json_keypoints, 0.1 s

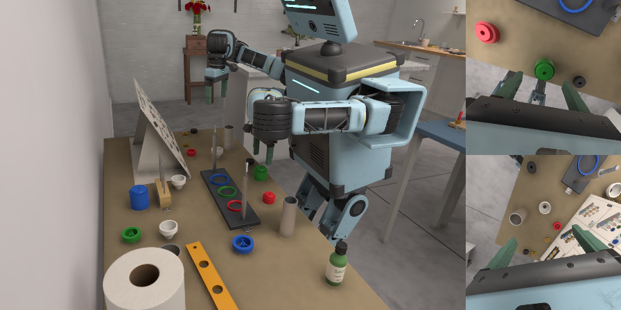R 348 -273 1152, 0 0 -100, 72 69 0, 110. L 234 -43 986, -1 0 -100, 13 -99 0, 79. Base. Camera 706 910 1513, -31 -84 -45, -94 33 4
{"right": {"points": [348.4, -272.9, 1271.5, 301.4, -317.8, 1151.5, 395.3, -227.9, 1151.6]}, "left": {"points": [234.9, -42.8, 1105.9, 240.1, -91.8, 985.8, 227.5, 6.4, 986.0]}, "base": [0.0, 0.0, 0.000]}

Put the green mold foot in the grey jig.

{"right": {"points": [348.5, -273.1, 1271.6, 301.5, -317.9, 1151.6, 395.3, -228.0, 1151.6]}, "left": {"points": [235.7, -43.5, 1095.9, 240.7, -92.5, 975.8, 228.2, 5.7, 976.0]}, "base": [0.1, 0.0, 0.000]}
